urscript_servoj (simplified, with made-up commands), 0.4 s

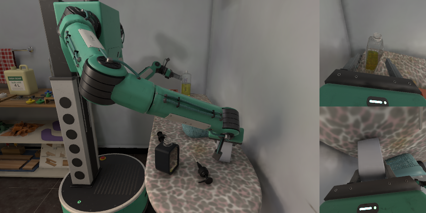R joints 54 56 -76 71 125 -50 -81, 654 -360 779, 24 66 -71, -94 34 0, 56. L joints 4 -11 47 120 36 -66 133, 519 474 862, 91 8 -41, 8 -100 -1, 81. Torso joints 650. Base. Camera 429 -1018 1170, -5 94 -35, 100 4 -1
right: servoj([0.9417, 0.9714, -1.3320, 1.2373, 2.1796, -0.8698, -1.4210])
right: rq_move(126)
left: servoj([0.0631, -0.1862, 0.8185, 2.0867, 0.6287, -1.1487, 2.3159])
left: rq_move(67)
set_torso([0.650])
set_base([0.000, 0.000, 0.0000])

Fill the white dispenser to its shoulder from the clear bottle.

right: servoj([0.9407, 0.9716, -1.3313, 1.2377, 2.1807, -0.8692, -1.4224])
right: rq_move(137)
left: servoj([0.1521, -0.1651, 0.7840, 1.9233, 0.5808, -1.0647, 2.2812])
set_base([0.000, 0.000, 0.0001])
